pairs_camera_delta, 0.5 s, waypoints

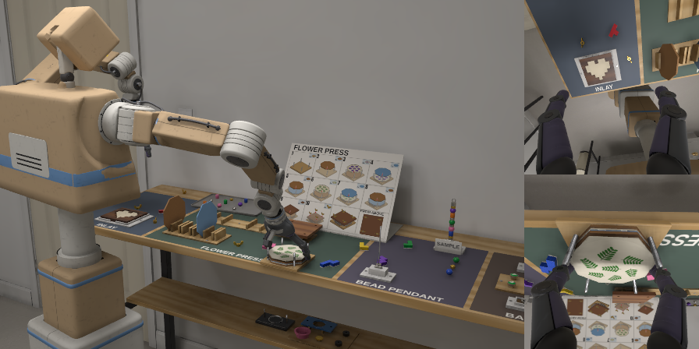R 77 231 1696, 26 73 64, -86 -13 50, 112, tips 0 -64 146, 0 64 147. L -451 -85 2009, 0 97 26, 78 16 -61, 126, tips 0 75 146, 0 -74 147. Base. Camera 692, -1 -97 -26

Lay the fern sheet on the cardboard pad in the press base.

R: position x=+0 y=+3 z=+0 rotation rx=+0.0 ry=+0.1 rz=+0.0 grip=+1 thumb thumb_x=+0 thumb_y=-1 thumb_z=+0 index index_x=+0 index_y=+1 index_z=+0 | L: position x=+0 y=+0 z=+0
